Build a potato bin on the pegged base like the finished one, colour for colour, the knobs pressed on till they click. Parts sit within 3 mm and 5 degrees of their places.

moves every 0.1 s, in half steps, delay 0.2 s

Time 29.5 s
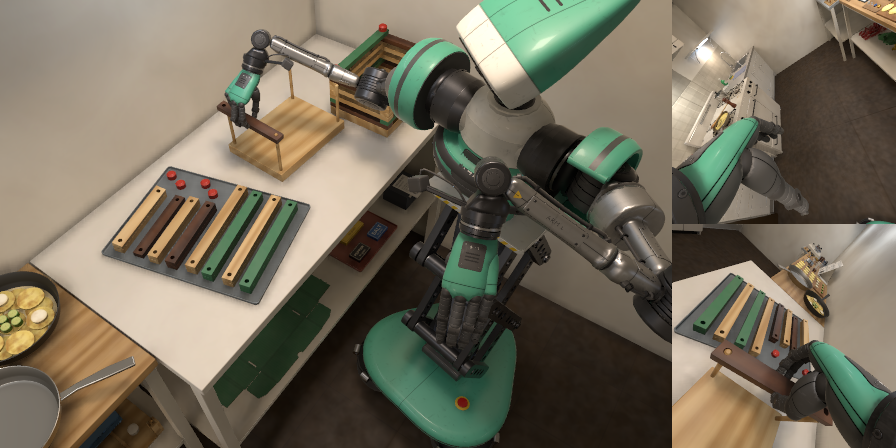C551 R432767563497600502442500419025t516526624i524566625m506566624r490543556l480538556e520745565 L540699368500600500530500595096t515512623i521394624m504394625r487393622l472396602e619684359

hold
R499506499499498499500
hold
R499508499500496500500
R499508499500500500500
R501506501500504500500
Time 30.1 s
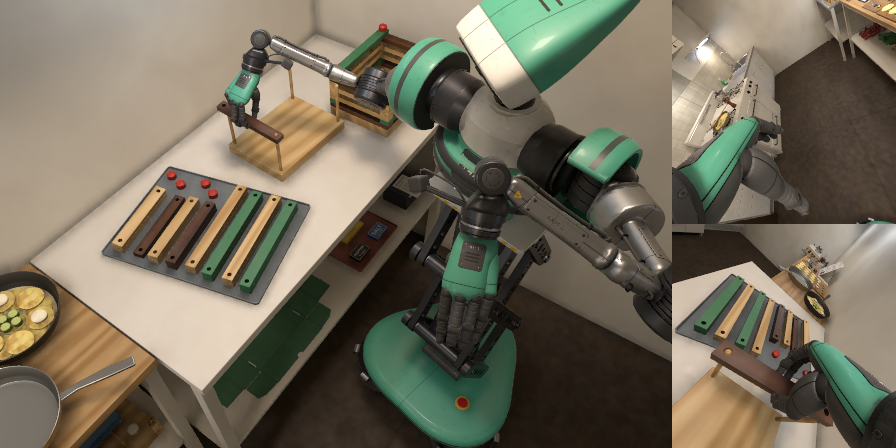C551 R432767563498600501442500418025t516526624i524566625m506566624r490543556l480538556e519745566 L540699368500600500530500595096t515512623i521394624m504394625r487393622l472396602e619684359

R502508504499506499500
hold
hold
R500508500500498500500
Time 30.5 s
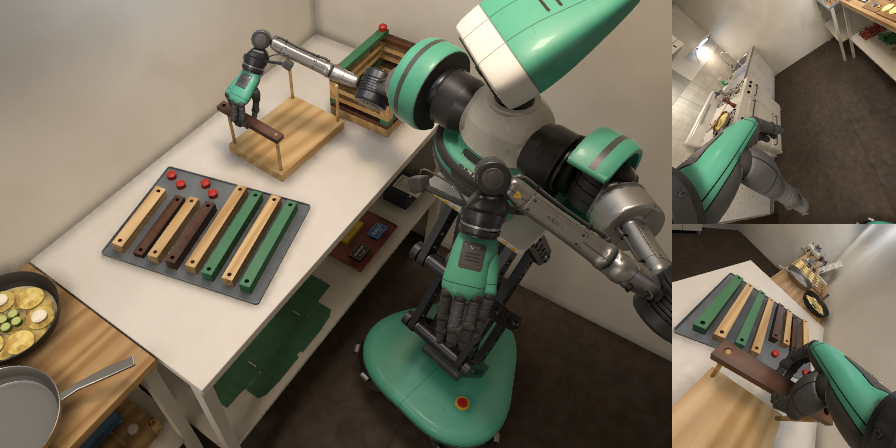C551 R432767563498600501441500419025t515526624i524566625m506566624r490543556l480538556e520746565 L540699368500600500530500595096t515512623i521394624m504394625r487393622l472396602e619684359

hold
hold
hold
R500506503
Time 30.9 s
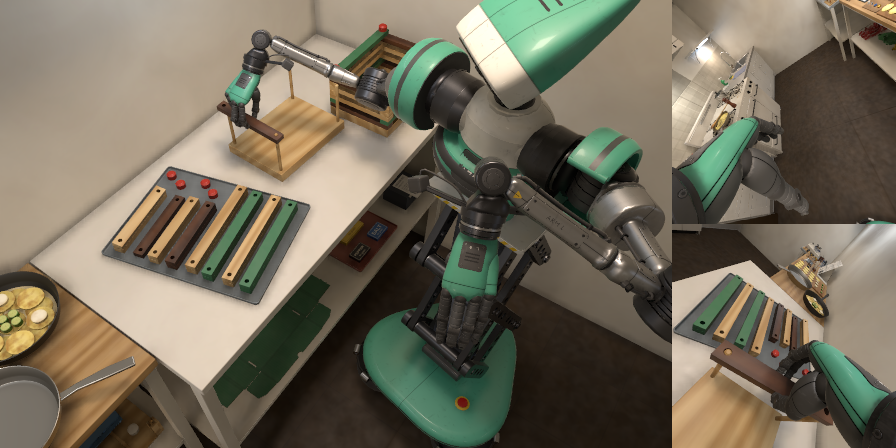C551 R432767563497600502441500419025t515526624i524566625m506566624r490543556l480538556e520746565 L540699368500600500530500595096t515512623i521394624m504394625r487393622l472396602e619684359

R500504503499502499500
R502502504499506499500
R503502506500508500500
R505504507500506500500
R505504507500506500500
R502506504
